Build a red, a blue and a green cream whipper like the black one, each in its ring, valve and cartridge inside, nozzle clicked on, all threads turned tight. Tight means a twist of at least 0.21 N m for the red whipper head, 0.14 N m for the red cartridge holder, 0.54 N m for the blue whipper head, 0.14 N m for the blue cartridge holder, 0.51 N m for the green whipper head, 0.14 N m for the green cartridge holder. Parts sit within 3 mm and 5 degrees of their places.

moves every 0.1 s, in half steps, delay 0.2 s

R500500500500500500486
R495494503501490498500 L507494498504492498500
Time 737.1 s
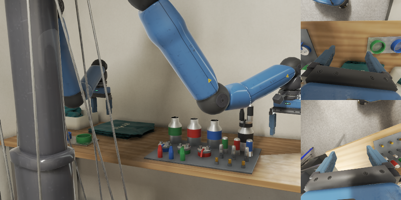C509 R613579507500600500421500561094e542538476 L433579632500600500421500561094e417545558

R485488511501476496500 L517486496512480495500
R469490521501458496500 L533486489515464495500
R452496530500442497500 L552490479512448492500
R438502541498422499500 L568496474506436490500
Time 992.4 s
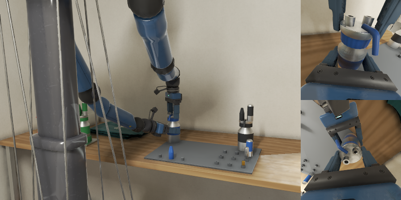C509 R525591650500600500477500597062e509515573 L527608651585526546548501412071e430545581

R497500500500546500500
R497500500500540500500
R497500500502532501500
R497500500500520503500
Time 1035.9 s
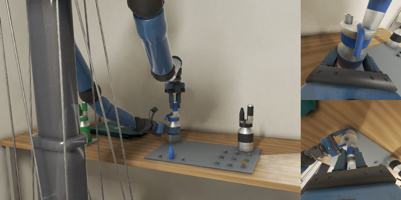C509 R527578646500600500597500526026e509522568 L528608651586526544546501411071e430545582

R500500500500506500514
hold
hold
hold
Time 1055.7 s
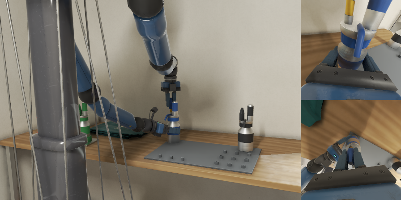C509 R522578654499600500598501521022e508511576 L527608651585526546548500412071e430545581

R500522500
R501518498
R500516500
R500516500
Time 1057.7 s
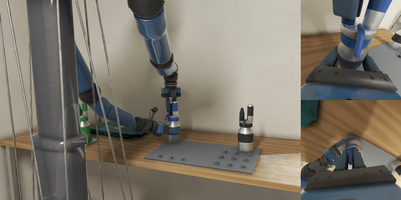C509 R522585654500600500598500521022e508510577 L528608651585526547548501412071e430545581

hold
R500498500500500500514
hold
hold
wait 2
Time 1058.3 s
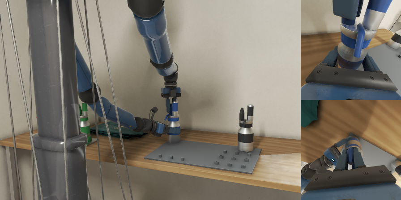C509 R522585654500600500598500521022e508510577 L528608651585526546548500412071e430545581

hold
hold
R500488497
R498468499
R501448498
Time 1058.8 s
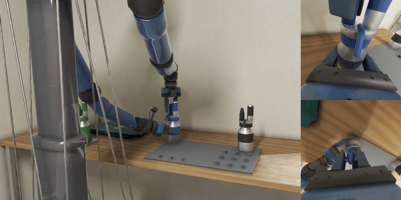C509 R522584654500600500598500521036e508510577 L528608651585526546548500412071e430545581

R504434498
R526424483
R553420464
R572450438
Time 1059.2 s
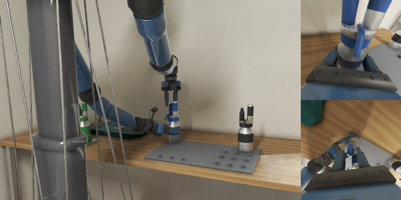C509 R523572654500600501598500521036e509514574 L528608651585526546548500412071e430545581

R584492419
R576528401 L500488500
R557546396 L497474500
R533550404 L489456504500498500500
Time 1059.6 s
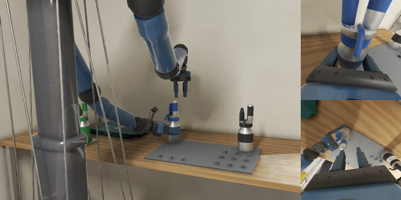C509 R539564639500600501598500521036e516526562 L527608651585526546548500412071e429546580

R516546418 L475448507
R507542434 L467444511500496497500
R503534454 L463446512500494497500
R501526474 L463446512501494498500
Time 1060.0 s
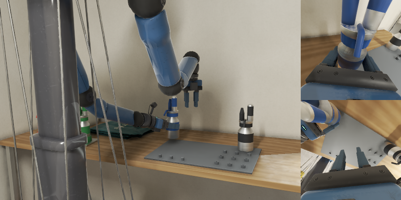C509 R545575620499600501598500521036e515538547 L524599653584527547549501413071e421549575

R502522483 L463448512500494500500
R502518483 L460444513500494500500
R501512487 L445426518501492498500
L426406523501490498500
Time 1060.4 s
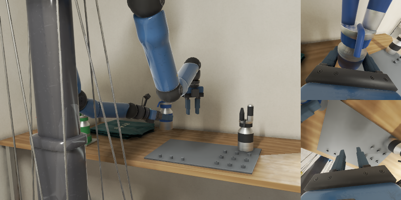C509 R546580614500600500598500521036e513541542 L516588656582527551553500415071e414552569

L414400526500490500500
L408402526501490498500
L407404525501490498500
L408408523500490500500
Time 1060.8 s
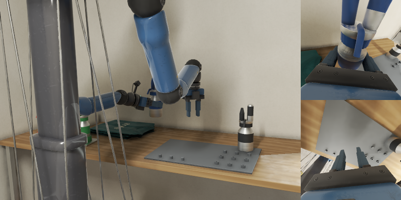C509 R546582613500600500598500521036e513541542 L499569661578527556558501419071e406553562

L404412522500488500500
L398418520501488498500
L392424517501490498500
R498498499 L386432515501490498500
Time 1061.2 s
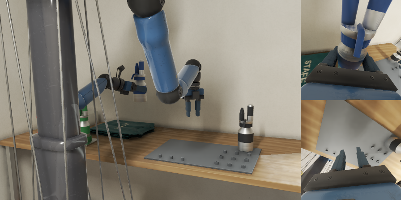C509 R546582613500600500598500521036e513541542 L478550666573527563565500424071e403553559

L382442511501490498500
L377452507501490498500
L373466503501490498500
L372480497500490500500
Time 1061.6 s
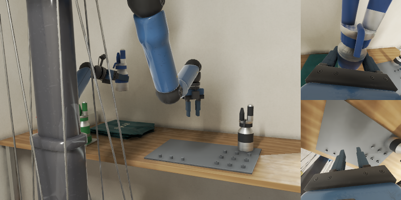C509 R546581613500600500598500521036e513541542 L449535670567527569572500430071e402553557

L371496493500490500500
L372510489501490498500
L374528483501490498500
L377542480502490501500
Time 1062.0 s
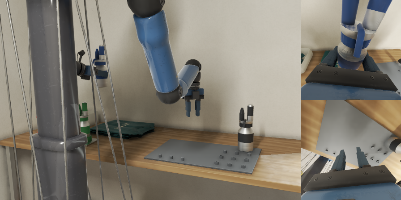C509 R546581613500600500598500521036e513541542 L424534669563527573576500435071e402553555

L382554477502490501500
L389564475500490500500
L395574475500490500500
L400582474500490500500
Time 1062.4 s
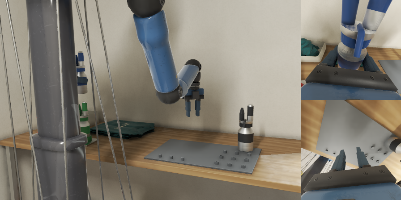C509 R546581613500600500598500521036e513541542 L397544665557527578581500441071e403553553

L407588472501490498500
L410592472501490498500
L417598473500490500500
L425602474502488501500
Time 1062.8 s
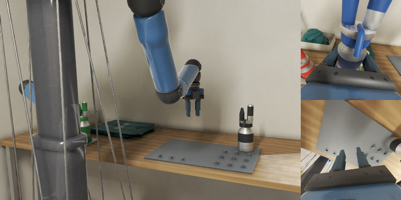C509 R546581613500600500598500521036e513541542 L376563659551526582585499447071e402553555

L438600480502490501500
L452592485500492500500
L470576489500492500500
L484556494500494500500
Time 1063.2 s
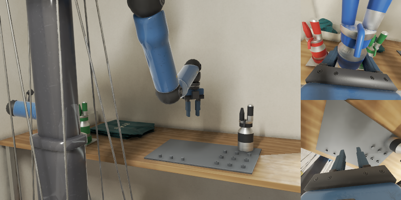C509 R546581613500600500598500521036e513541542 L361584654545526585589500454071e398553559

L494530498
hold
hold
hold
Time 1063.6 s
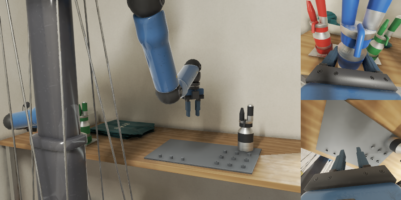C509 R545581613500600500598500521036e513541542 L358595653542526587590500457071e396553560

L508498518
L517496539
L525494556
L531494567502498501500
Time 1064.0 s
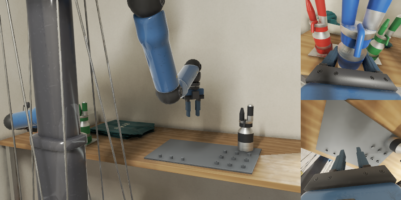C509 R546581613500600500598500521036e513541542 L359595656542527587590500457071e395553561

L535492573
L534490570
L527496558
L518506543
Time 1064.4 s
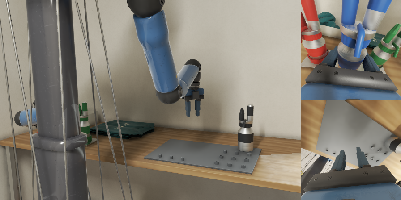C509 R546581613500600500598500521036e513541542 L366594671541527587590500457071e393553565

L512512529
L510512519
L508510512
L503508508
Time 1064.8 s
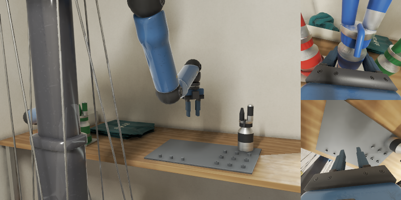C509 R545581613500600500598500521036e513541542 L371597680541526587590500457071e391552569

L503514503
L501520498
L498524499
L498526499
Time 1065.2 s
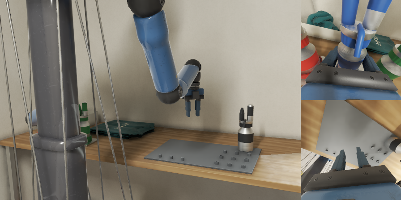C509 R546581613500600500598500521036e513541542 L372600681541526587590500457071e390551571

L500526500
L501520498
L500512500
L501508498
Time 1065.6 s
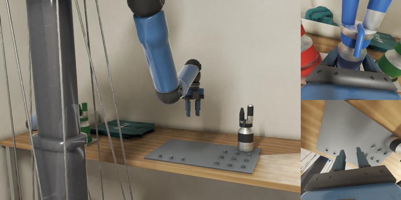C509 R545581613500600500598500521036e513541542 L371606682541526587590500457071e388550574

L500504497
hold
hold
hold
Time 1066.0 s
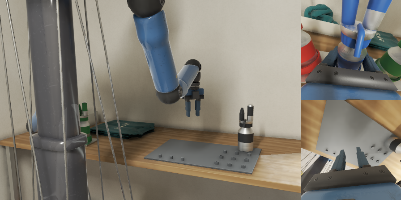C509 R546581613500600500598500521036e513541542 L371607682541526587590500457071e387550575

L500500500500500500523
hold
hold
hold
hold
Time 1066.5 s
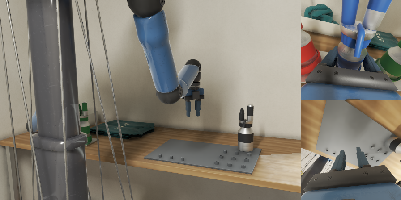C509 R546581613500600500598500521036e513541542 L371607682541526587590500457088e387550575

hold
L498498493
L493496483
L488492471
L482486460
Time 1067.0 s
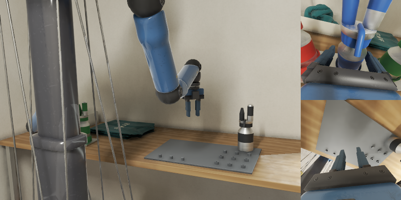C509 R546581613500600500598500521036e513541542 L371607680541526587590500457094e388550574

L477480448
L471470432
L471458430
L473450437
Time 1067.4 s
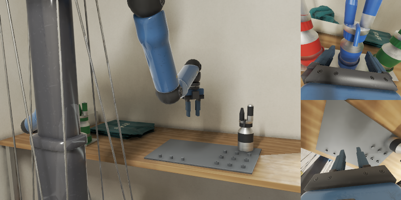C509 R546581613500600500598500521036e513541542 L365603669541526587590500457094e392552566

L477452448
L482462457
L488476474
L495490490
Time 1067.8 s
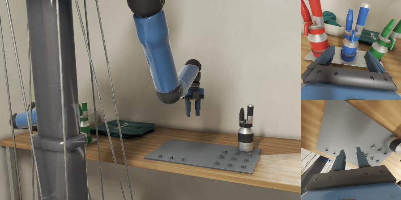C509 R546581613500600500598500521036e513541542 L360594658541526587591500458094e397553559

L498498499
hold
hold
hold
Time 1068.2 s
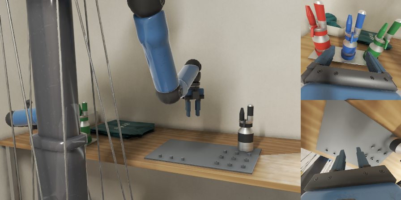C509 R546581613500600500598500521036e513541542 L359592655541526587590500457094e397553559

hold
hold
hold
hold
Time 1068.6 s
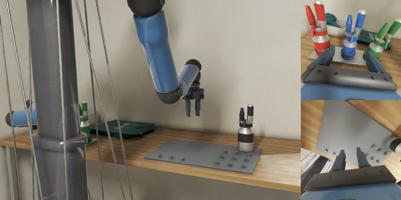C509 R546581613500600500598500521036e513541542 L359592655541526587590500457094e397553559

hold
hold
hold
hold
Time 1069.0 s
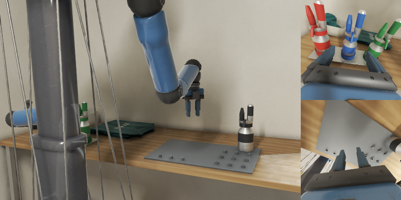C509 R546581613500600500598500521036e513541542 L359592655541526587590500457094e397553559

done
